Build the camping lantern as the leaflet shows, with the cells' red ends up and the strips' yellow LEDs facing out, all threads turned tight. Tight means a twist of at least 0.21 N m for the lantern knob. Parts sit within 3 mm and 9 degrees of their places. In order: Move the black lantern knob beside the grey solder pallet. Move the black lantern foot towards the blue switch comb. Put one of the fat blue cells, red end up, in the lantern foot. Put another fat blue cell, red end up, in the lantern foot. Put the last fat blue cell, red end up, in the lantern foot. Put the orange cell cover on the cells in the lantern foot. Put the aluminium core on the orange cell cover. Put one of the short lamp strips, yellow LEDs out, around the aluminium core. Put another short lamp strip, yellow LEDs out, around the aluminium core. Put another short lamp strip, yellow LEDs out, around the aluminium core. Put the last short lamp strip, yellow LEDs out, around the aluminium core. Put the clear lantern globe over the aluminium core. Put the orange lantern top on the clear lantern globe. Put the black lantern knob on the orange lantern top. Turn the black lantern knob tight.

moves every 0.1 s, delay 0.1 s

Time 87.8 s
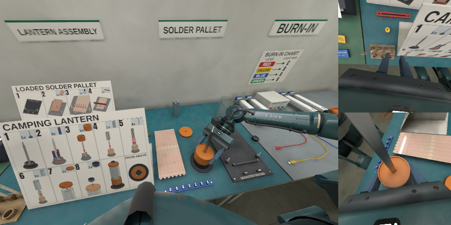C540 R536607309441567454439501580070e621545286 L375569283500598517600500500027e369539202

hold
R500502502
R500503502
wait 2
R500503502500500500521
hold
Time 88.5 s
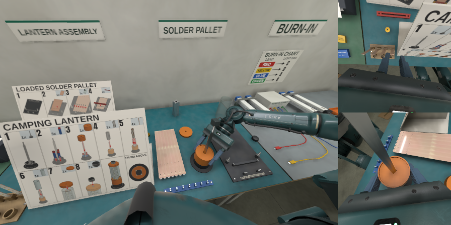C540 R536609309441567454439501580070e621545286 L375569283500598517600500500027e369539203

hold
hold
hold
hold
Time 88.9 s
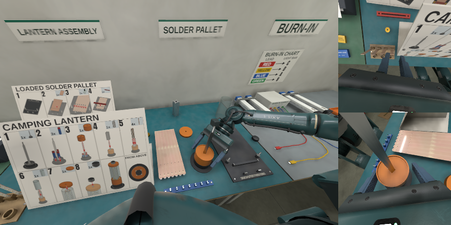C540 R536609309441567454439501580091e621546286 L375569283500598517600500500027e369539202

R505498504
R514495510500500501500
R522492516499500502500
R526491519499500502500
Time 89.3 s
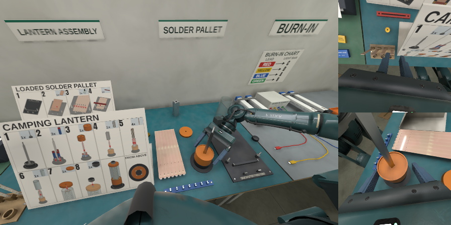C540 R540608312440566454439500580091e621545286 L375569283500598517600500500027e369539202

R525490525500503501500
R520488532501508499500
R505487541502517496500e499491503
R483487550504529492500
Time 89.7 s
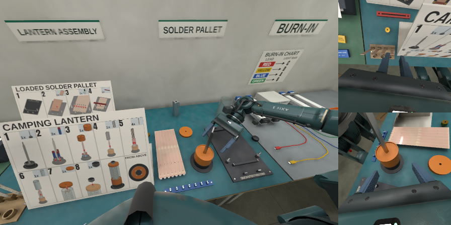C540 R549603324437566460447500584091e622544284 L375569283500598517600500500027e369539202

R469487555504537488500
R466486557502541487500
R466485557501541487500
R467485557499541488500
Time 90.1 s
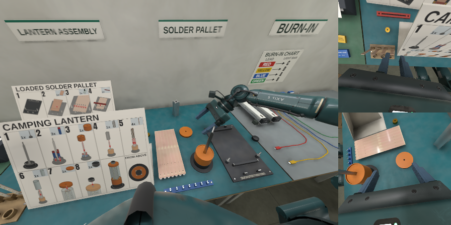C540 R537597347438578497497501600091e619540289 L375569283500598517600500500027e369539202

R468485556497541488500e463473536
R469485554496541488500
R470485553494541488500
R471486551493540490500
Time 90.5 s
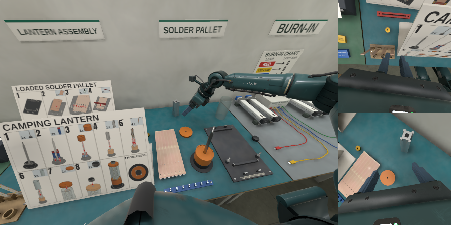C540 R524591370460588524553501584091e604530304 L375569283500599517600500500027e369539202

R475488542493534492500
R481491531494526494500
R488495518496516496500
R495499507
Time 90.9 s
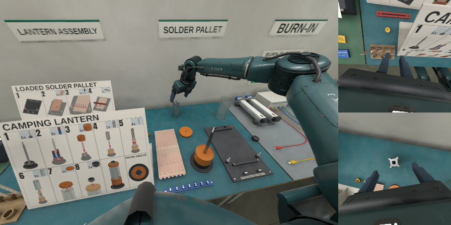C540 R515586387481594529585501553091e579523316 L375569283500599517600500500027e369539202

hold
R500501500501500500500
hold
hold
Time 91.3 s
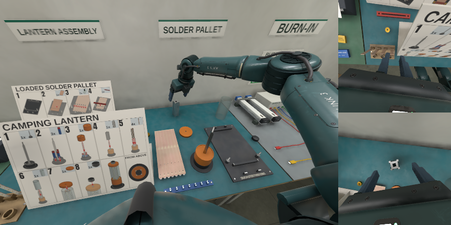C540 R514586388483594529586500550091e575523317 L375569283500598517600500500027e369539202

R499510501500501500463
R498520503
R496526505
R496524506
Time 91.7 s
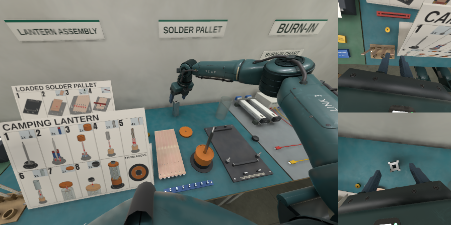C540 R514591389483594529587500550073e574525317 L375569283500598517600500500027e369539202

R496520506
R498515505
R499508502
hold
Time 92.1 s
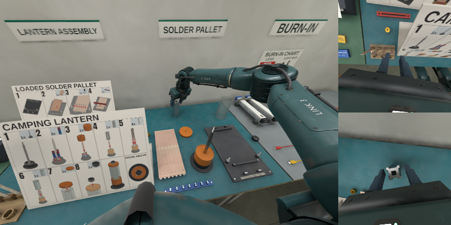C540 R512599391483594529587500550054e570531319 L375569283500599517600500500027e369539202

R500500500
hold
R500500500500501500470
hold
hold
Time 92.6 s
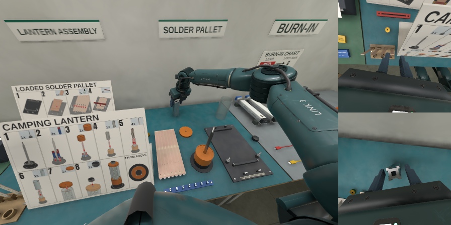C540 R512599391483594530587500550054e570531319 L375569283500598517600500500027e369539202

hold
hold
hold
R500498500
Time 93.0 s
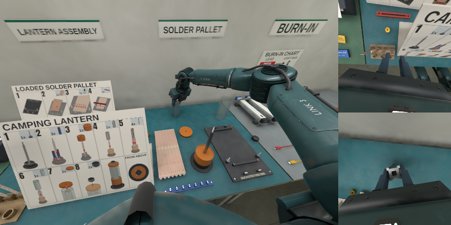C540 R512599391483594530587500549030e570531319 L375569283500598517600500500027e369539202

R500488500
R500476498
R501463488
R504457475
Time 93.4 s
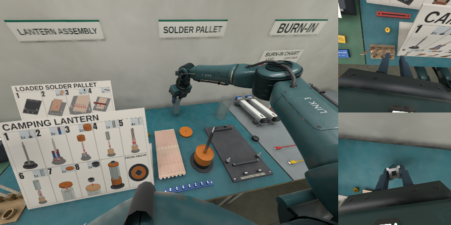C540 R512593390484594530587500549030e571528318 L375569283500599517600500500027e369539202

R507455464e530467486
R508457456e532468482
R508458453e531471480
R508459453499499500500e529476479
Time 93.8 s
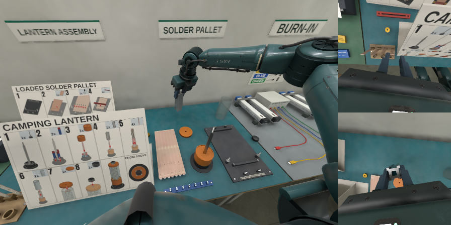C540 R515574374483594530587500549030e582516313 L375569283500599517600500500027e369539202

R508460454e526478479
R508463456
R506470465
R504479476
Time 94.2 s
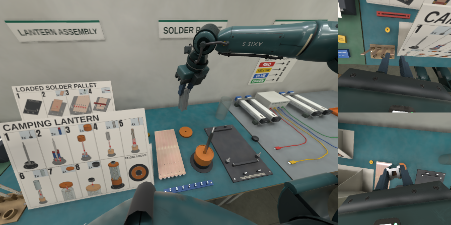C540 R518558356483594530587500549030e593507304 L375569283500598517600500500027e369539202

R502490488
hold
hold
R500499500
R500499500
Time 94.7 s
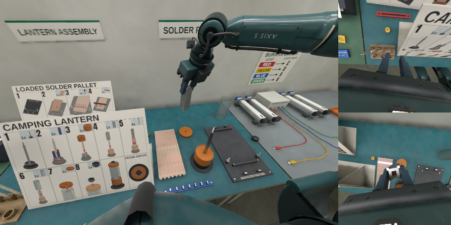C540 R519555351483594529587500549030e596504301 L375569283500599517600500500027e369539202

hold
hold
R499499500
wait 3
B498498500
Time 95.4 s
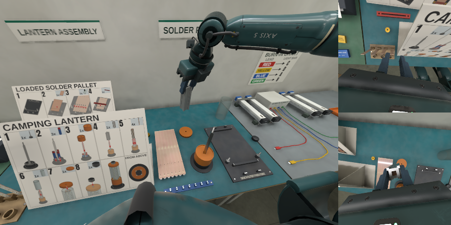C540 R519554351483594529587500549030e596504301 L375569283500599517600500500027e369539202

B496492500
B493485501
B489477501
B486472501
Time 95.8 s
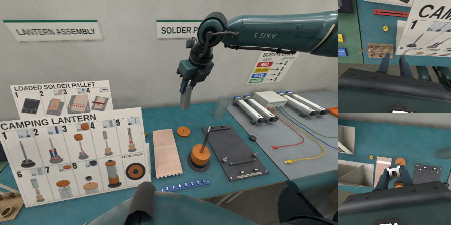C540 R519555351483594529587500549030e595504301 L375569283500599517600500500027e368539203

B485468501
B485468501
B485469501
B487474501
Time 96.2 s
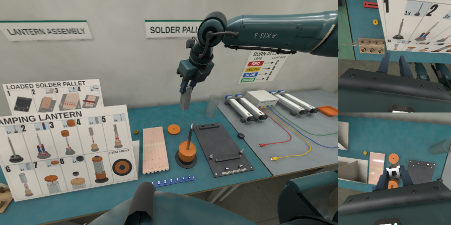C540 R519555351483594529587500549030e594504302 L375569283500599517600500500027e367539203

B490480501
B494487501
hold
hold
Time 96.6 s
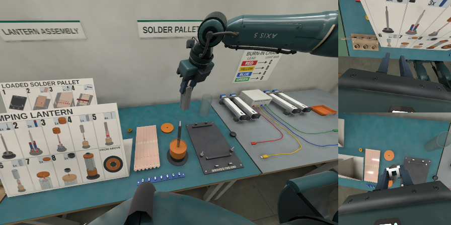C540 R519554351483594529587500549030e595504301 L375569283500598517600500500027e369539202

hold
hold
hold
hold
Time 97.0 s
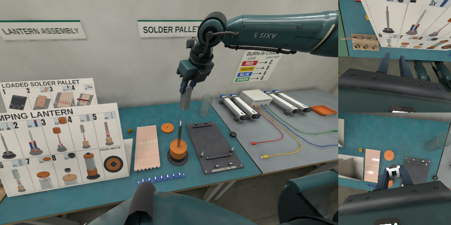C540 R519554351483594529587500549030e596504301 L375569283500598517600500500027e369539202

hold
R500494491500493500500
R500487481500485500500
R500479470501476500500
R500475463500470500500
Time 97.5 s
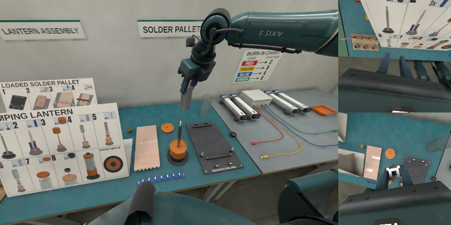C540 R519553349481594528583500555030e598504300 L375569283500599517600500500027e369539202

R500474460500467500500
R501475462500469500500
R501480470500476501500
R500487479500483501500e505498494
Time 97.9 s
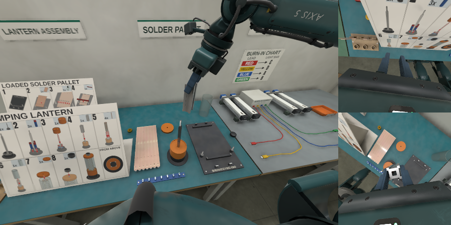C540 R519542332470594517548500588030e604505296 L375569283500599517600500500027e369539202

R500494489500491500500
hold
hold
hold
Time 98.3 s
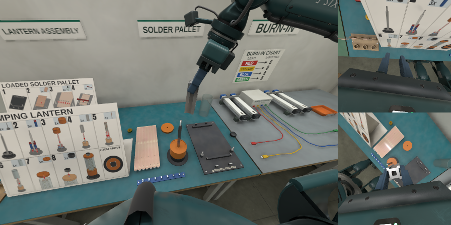C540 R519538326468594512534500594030e606505294 L375569283500599517600500500027e369539202

hold
hold
R499500500
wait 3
R491499491
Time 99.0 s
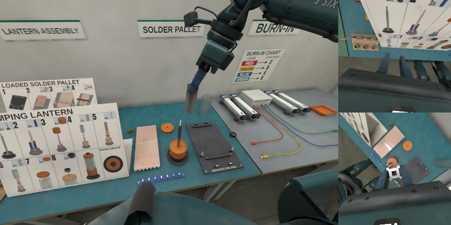C540 R519538326468594512534500594030e605505294 L375569283500598517600500500027e369539202

R482499483499500500500
R480503482
R485508486499501500500
R492510492
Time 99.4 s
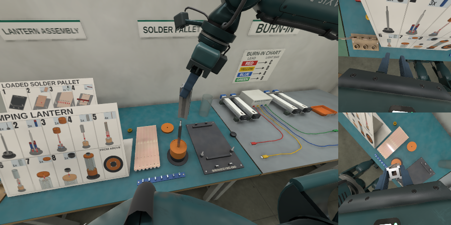C540 R512539320468594511534500594030e602503296 L375569283500598517600500500027e369539202

R497509497
R500506499
hold
hold
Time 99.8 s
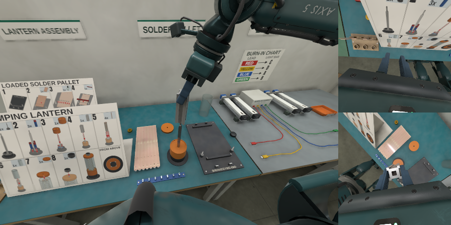C540 R511543319468594511535501594030e601503297 L375569283500599517600500500027e369539202

hold
R500508501
R500516501
R500520500
R500520500
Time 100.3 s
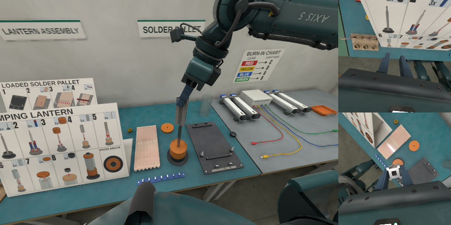C540 R511546319468594511535501594030e602504297 L375569283500598517600500500027e369539202

R500527500e503507502
R500535500
R500540501
R501543501
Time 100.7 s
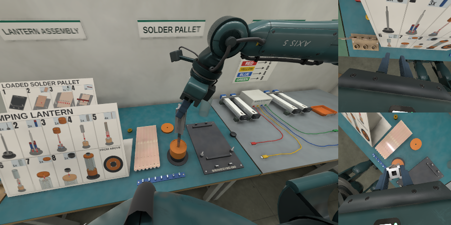C540 R511558319468594511535501594030e603508298 L375569283500598517600500500027e369539202

R501543501
R500539500e499512506
R500529500
R500518500
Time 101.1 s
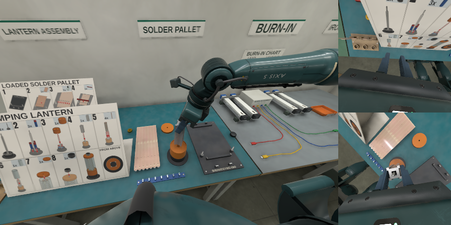C540 R511574319468594511535501594030e603515301 L375569283500598517600500500027e369539202

R500508500
hold
hold
hold
